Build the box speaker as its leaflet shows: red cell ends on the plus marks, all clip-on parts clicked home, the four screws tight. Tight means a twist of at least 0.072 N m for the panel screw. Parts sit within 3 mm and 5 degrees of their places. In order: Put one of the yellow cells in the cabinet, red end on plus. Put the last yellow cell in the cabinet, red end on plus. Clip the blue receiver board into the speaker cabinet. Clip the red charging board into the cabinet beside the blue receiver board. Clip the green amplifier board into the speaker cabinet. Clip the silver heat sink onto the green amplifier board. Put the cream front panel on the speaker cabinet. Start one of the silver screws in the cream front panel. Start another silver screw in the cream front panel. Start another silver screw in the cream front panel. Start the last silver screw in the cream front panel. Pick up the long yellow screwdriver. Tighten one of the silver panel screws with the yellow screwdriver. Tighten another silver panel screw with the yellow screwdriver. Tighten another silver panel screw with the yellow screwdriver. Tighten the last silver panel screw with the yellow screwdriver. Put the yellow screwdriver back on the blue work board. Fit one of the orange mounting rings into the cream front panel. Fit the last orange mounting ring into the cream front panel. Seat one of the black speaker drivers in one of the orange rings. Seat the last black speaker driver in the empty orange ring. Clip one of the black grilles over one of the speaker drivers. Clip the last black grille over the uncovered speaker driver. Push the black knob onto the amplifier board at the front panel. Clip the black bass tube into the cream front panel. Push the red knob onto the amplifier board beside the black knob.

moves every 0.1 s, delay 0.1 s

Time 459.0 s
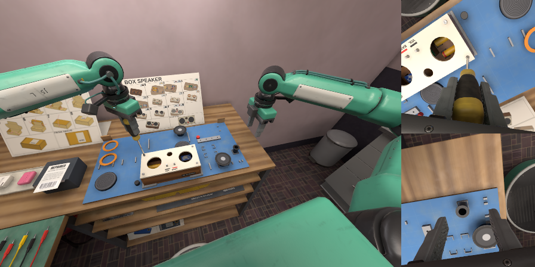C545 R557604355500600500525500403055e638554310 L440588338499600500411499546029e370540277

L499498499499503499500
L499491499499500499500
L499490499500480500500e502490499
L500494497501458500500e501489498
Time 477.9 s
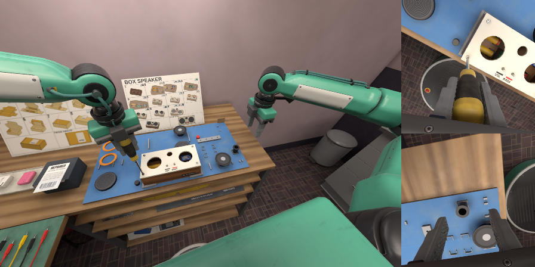C545 R557604355500600500525500403055e638554310 L445588316500600501593500537029e375506261

L498504498500556500500e489522506
L498504498499556500500e490521507
L499504498499557500500e492520507
L499504498500556500500e492519506
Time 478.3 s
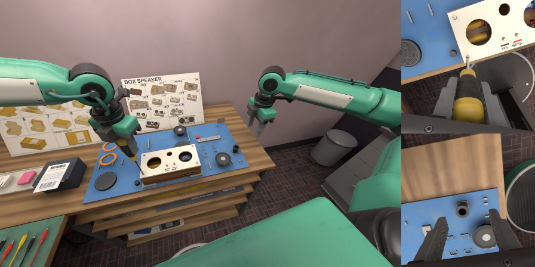C545 R557604355500600500525500403055e638554310 L446588316500600501594500467029e371512262

L498504498500556500500e493519506
L498504498500556500500e494518506
L498504498500557500500e495518506
L499504498500557500500e497517507
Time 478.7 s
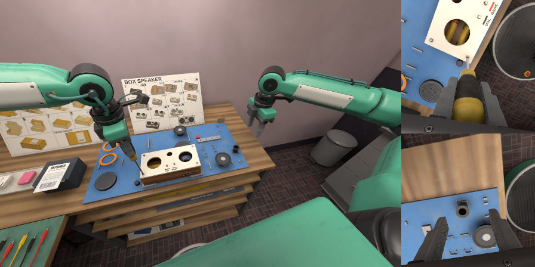C545 R557604355500600500525500403055e638554310 L446588315501600501541500409029e368519264

L499504499500556500500e497517507
L498504499500556500500e498517507
L498504499500556500500e497517506
L498504498500556500500e497516505
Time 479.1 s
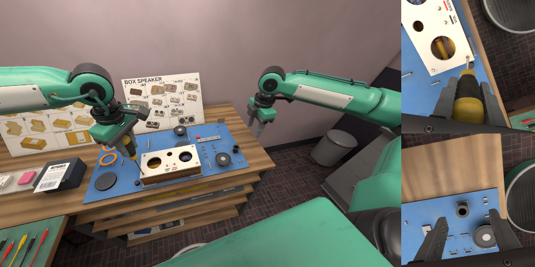C545 R557604355500600500525500403055e638554310 L446588315501600500451500413029e366526266

L499504498500556500500e498514505
L499505499500556500500e498514505
L499505499500556500500e499515506
L498505499500557500500e498515505
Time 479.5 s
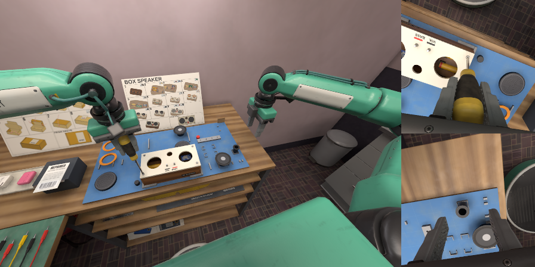C545 R557604355500600500525500403055e638554310 L446588315500600499403500476029e366531268

L498505499500556500500e498515504
L499505499500552500500e498514504
L499505499500533500500e499509503
L499505499500513500500
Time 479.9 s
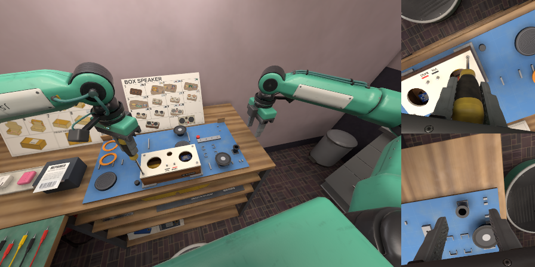C545 R557604355500600500525500403055e638554310 L445588315499600499413499549029e365535269

L499505498500503500500
hold
L499503499
L499496499500502500500
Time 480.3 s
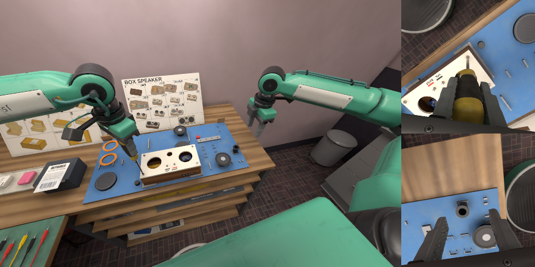C545 R557604355500600500525500403055e638554310 L445589315499600500415499553029e365535269

L499489499500500500500
L499489498500480500500
L500494498500458500500e501490497
L499499498500447500500e502488496
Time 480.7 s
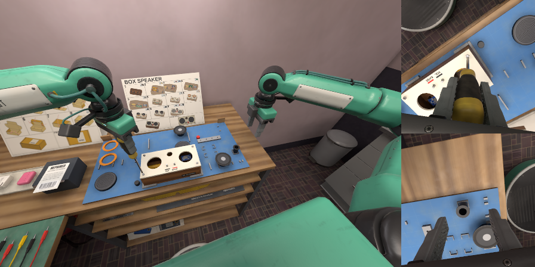C545 R557604355500600500525500403055e639554310 L445586315499600499410500544029e366533268

L499499499500444500500
L499499499500444500500
L500499499500445500500e502488497
L500500498500445500500
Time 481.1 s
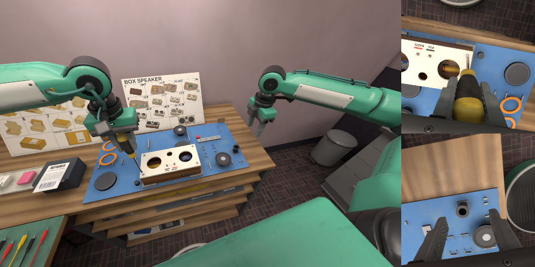C545 R557603355500600500525500403055e639554310 L445585315500600499410500456029e367526266

L500499498500445500500e503487496
L499499499500445500500
L499499499501445500500e505486496
L499500499500444500500
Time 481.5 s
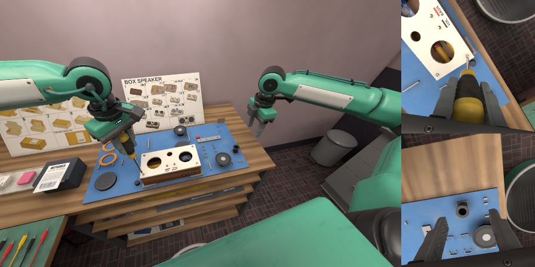C545 R557604355500600500525500403055e639554310 L445585315501600499461500408029e367523265

L499499499500444500500
L499499499500445501500e507484496
L500499498500445501500
L500499499500444500500
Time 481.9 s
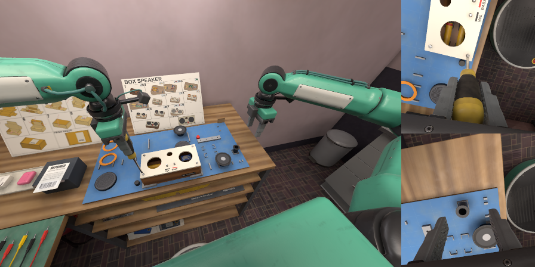C545 R557604355500600500525500403055e639554310 L445586315501600500541500409029e370516263

L500499499501444500500e508483496
L499499499500444500500
L499499498500445500500e511481496
L499500498500445500500
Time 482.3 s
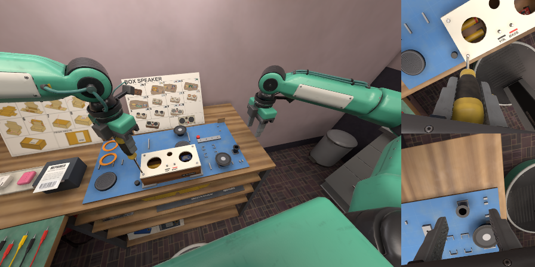C545 R557604355500600500525500403055e638554310 L446586315501600501598499479029e374507260

L499499499500445501500
L499499499500444501500e515481497
L499499499500445500500
L500499498500444500500e518479495
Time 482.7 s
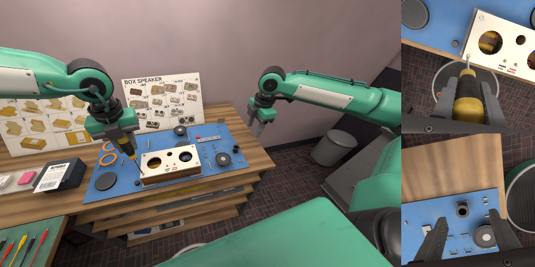C545 R557604355500600500525500403055e639554310 L445586315500600501588500548029e378501259

L499500498500448500500
L499505499500468501500
L499511499500492500500
L499509499500521500500
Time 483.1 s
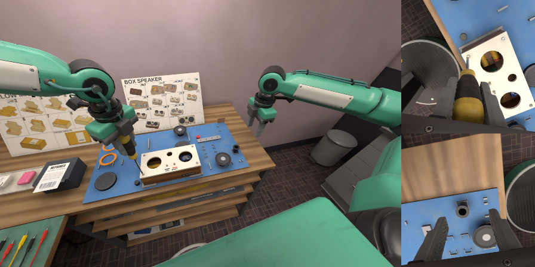C545 R557604355500600500525500403055e638554310 L445588315499600501537500593029e384494258

L499504498500543500500
L499503498500553500500e484522508
L498504498500555500500
L499504498500556500500e486522507
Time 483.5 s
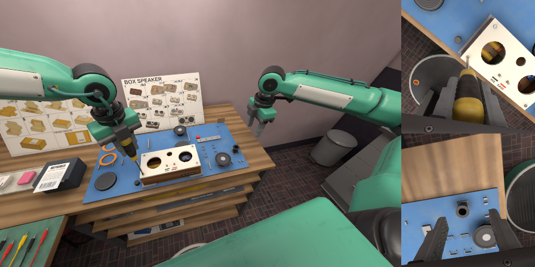C545 R557604355500600500525500403055e638554310 L446588316499600501583500555029e378502260

L499504498500557500500e488521507
L499504498499557500500e489521508
L498504498499556500500e488522507
L498504498500556500500e490522507
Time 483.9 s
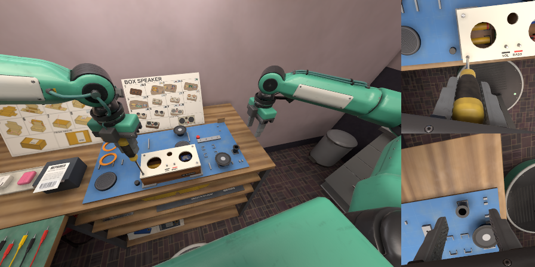C545 R557604355500600500525500403055e638554310 L446588316500600501599500487029e374507261

L498504498500556500500e492520507
L498504498500557500500e493519507
L498504498499557500500e493519507
L499504498500556500500e495519507
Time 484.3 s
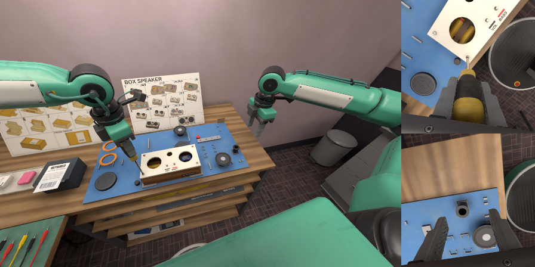C545 R557604355500600500525500403055e638554310 L446589315501600501558500418029e370515263

L499504498500556500500e496518507
L499504498500556500500e496517506
L498504499500556500500e496517506
L498504499500556500500e496517506
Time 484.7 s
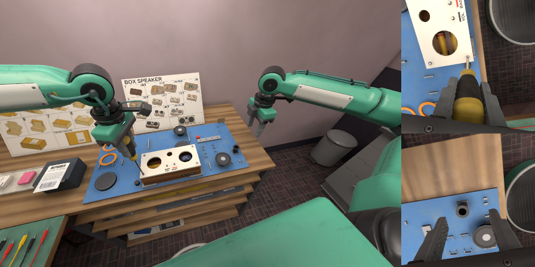C545 R557604355500600500525500403055e638554310 L446588315501600500480500402029e368521265

L498504499500556500500e496518506
L498504499500557500500e498516506
L498504499500556500500e498515505
L499504499500556500500e498514505
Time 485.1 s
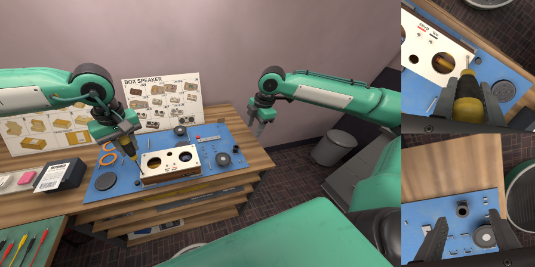C545 R557604355500600500525500403055e638554310 L446588315500600499415500448029e367527267

L499504498500556500500e498514505
L499504498500556500500e498513504
L498504499500552500500e498514504
L498504499500533500500e499511503
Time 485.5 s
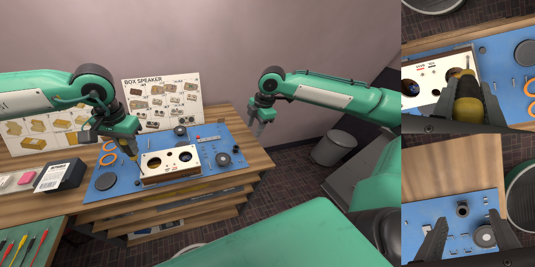C545 R557604355500600500525500403055e638554310 L446588315499600500406499535029e366532269

L499504499500513500500e499506502
L499504499500503500500e500503501
hold
hold
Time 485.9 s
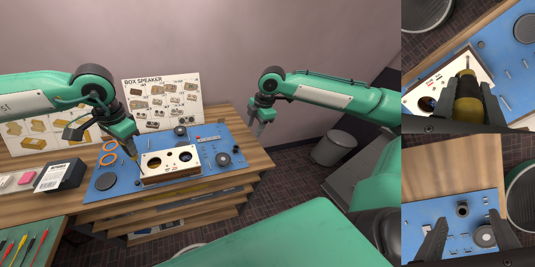C545 R557604355500600500525500403055e638554310 L445588315499600500415499553029e366533269

L499496499500502500500
L499490499500500500500
L499490499500480500500
L500495498501458500500e501489497
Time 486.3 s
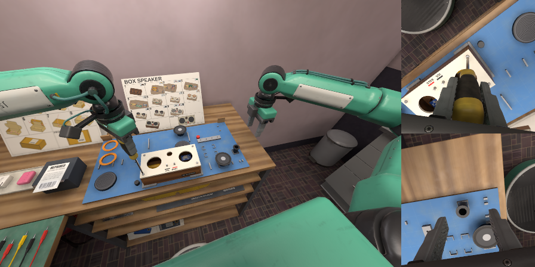C545 R557603355500600500525500403055e639554310 L445586315499600499414500551029e366532268

L500498498501447500500e502486496
L499499498500445500500
L499500498500444500500
L499499499500444500500e503488497
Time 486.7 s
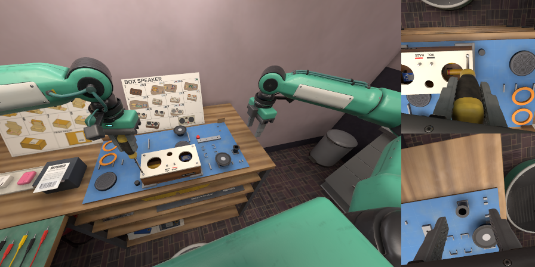C545 R557604355500600500525500403055e638554310 L445586315499600499403499476029e367527267

L500499499500444500500
L500499499500444500500e504486496
L499499498501445500500
L499499498501445500500
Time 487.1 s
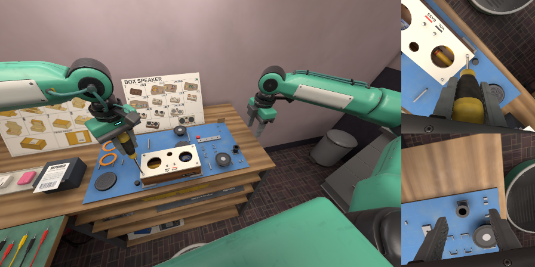C545 R557604355500600500525500403055e639554310 L446586315500600499443499418029e368522265

L499500498500445500500e505486497
L499499499500444500500
L500499499500444500500
L500499499500445500500e508484496
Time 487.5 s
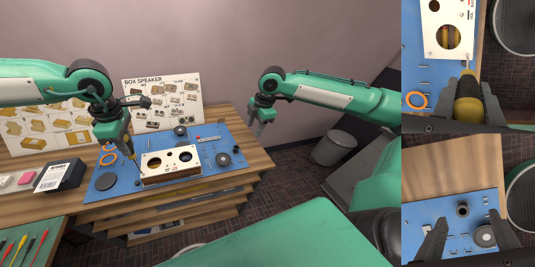C545 R557604355500600500525500403055e638554310 L445586315501600500532500405029e370515263

L499499499500445501500
L499499499500445501500
L499500499500444500500e510483496
L500499499500444500500
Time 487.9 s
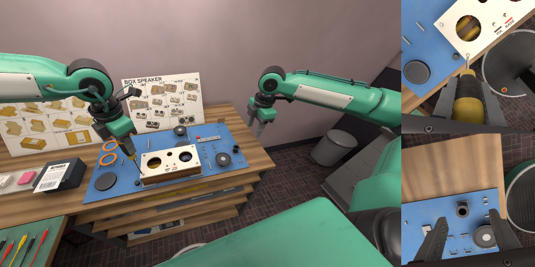C545 R557604355500600500525500403055e638554310 L445586315500600500591500459029e374507260

L500499498501445501500
L499499498500445501500e513481495
L499499499500445500500
L499499499500445500500
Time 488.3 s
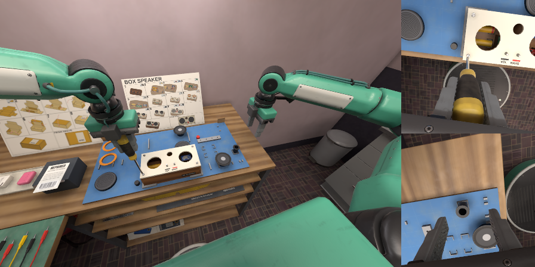C545 R557604355500600500525500403055e638554310 L445586315500600500596500529029e378501259

L499499499500445500500e519478495
L499500499500448500500
L500506498500467501500e508495502
L499511498500491501500e494513509
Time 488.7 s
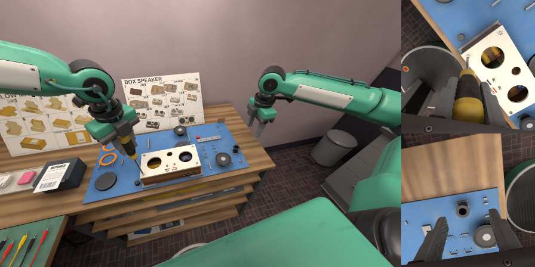C545 R557604355500600500525500403055e638554310 L445587315500600500540500592029e386492257

L499509499500518500500e486520510
L498508499500539499500e484522510
L499508499500549499500
L499508499500551499500
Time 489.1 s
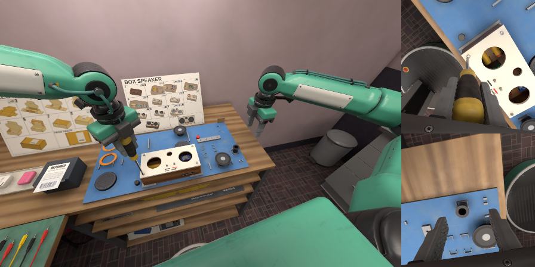C545 R557604355500600500525500403055e638554311 L445588316499600500560500580029e381497259

L499508499500551499500
L499508499500552499500e486521506
L499508498500551499500e488520506
L499508498500550499500e489520506
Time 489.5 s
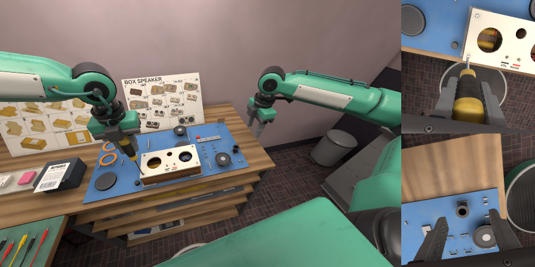C545 R557604355500600500525500403055e638554310 L445588316499600500598501518029e376505261

L498508498500546499500e489520505
L499508498500542498500e491518505
L499508498500541499500e492517505
L499508498499541499500e493517506
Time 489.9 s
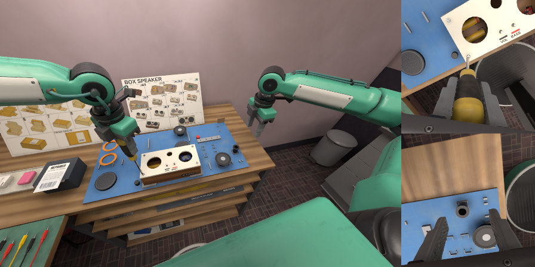C545 R557604355500600500525500403055e638554310 L445588316500600501588501453029e372511263

L499508499499540499500e494517506
L499508499499539499500e493517505
L498506498500539500500e494515504
L498506498500538500500e496513505
